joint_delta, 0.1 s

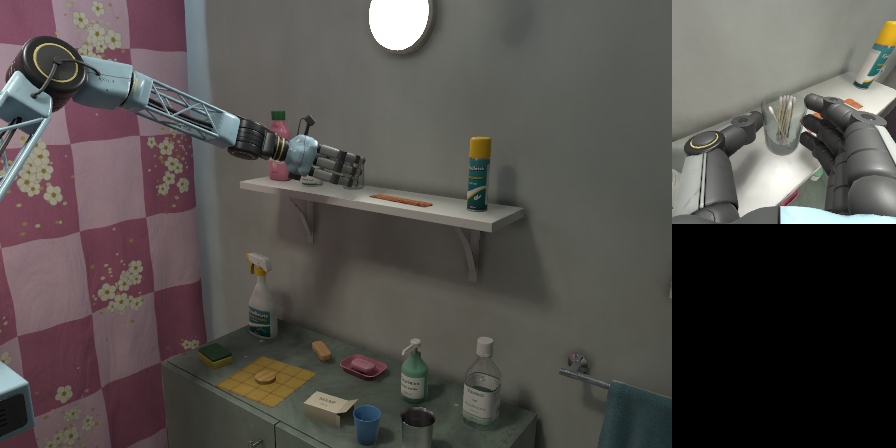R joints -31 42 -39 82 -75 24 -159, 1024 -76 578, 76 -58 -30, -60 -80 0, 51, tips 0 -39 176, 30 34 178, 0 36 178, -30 34 178. Torso joints 664. Camera -119 -974 805, 75 62 -25, 64 -77 -1

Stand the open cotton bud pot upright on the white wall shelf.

R496513493501489494524485t500508499i500496499m500495499r500495499
